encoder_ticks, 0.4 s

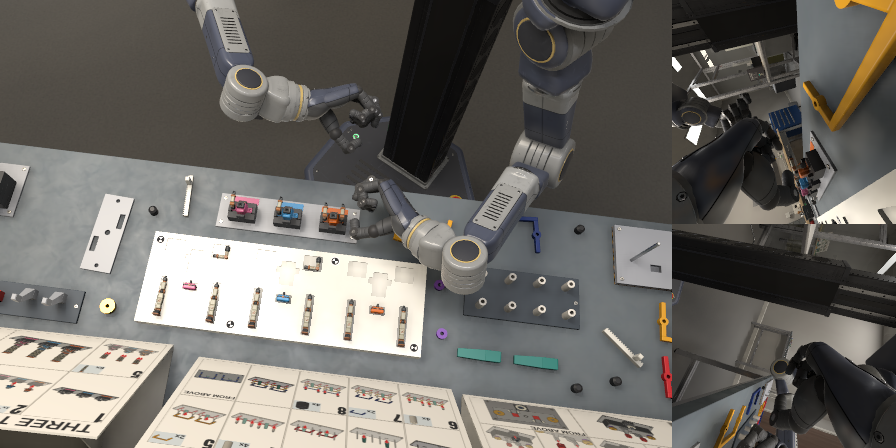R joints 52 46 -98 106 113 -77 -150, 247 36 93, 1 88 -47, -100 3 4, 19, tips 16 23 107, 17 71 108, 6 44 74, -10 40 66, -21 39 60. L joints 74 18 -71 98 88 -103 -153, 368 79 59, 46 -77 -45, 86 52 -1, 19, tips 17 -23 106, 17 -71 107, 6 -44 73, -10 -42 63, -22 -40 57. Torso joints 596. Base. Camera 705 274 1006, -30 -19 -93, -60 80 2
2641,2573,928,3252,3335,1169,344,19,16,23,107,17,71,108,6,44,74,-10,40,66,-21,39,60,2894,2247,1239,3164,3052,874,302,19,17,-23,106,17,-71,107,6,-44,73,-10,-42,63,-22,-40,57,596,0,0,2048

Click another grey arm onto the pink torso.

2640,2574,930,3252,3336,1169,345,19,16,24,107,17,71,108,6,44,73,-10,41,65,-21,39,60,2813,2349,1259,3187,3123,938,461,19,18,-23,107,18,-70,108,6,-44,74,-10,-41,65,-22,-40,60,595,0,0,2048
